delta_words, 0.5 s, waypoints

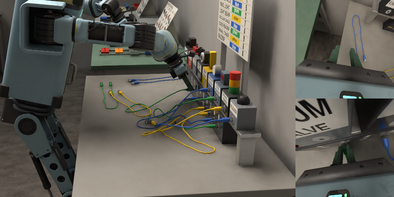R 190 591 1822, 51 86 4, 10 -1 -99, 13. L -71 454 2203, 56 83 6, 10 0 -99, 33. Base. Camera 649, 0 33 94, 100 0 0

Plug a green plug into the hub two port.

R near 2 cw 1 tipright 1 close 13 L right 0 B500500500
